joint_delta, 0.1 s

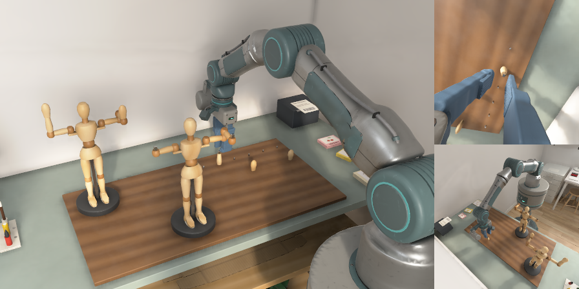R joints -12 66 56 1 54 87, 755 155 81, 5 2 -100, 97 24 5, 26. Torso joints 269. Camera -488 466 844, 83 -20 -51, -23 -97 0

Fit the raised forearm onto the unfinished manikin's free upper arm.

R499514493498488501500
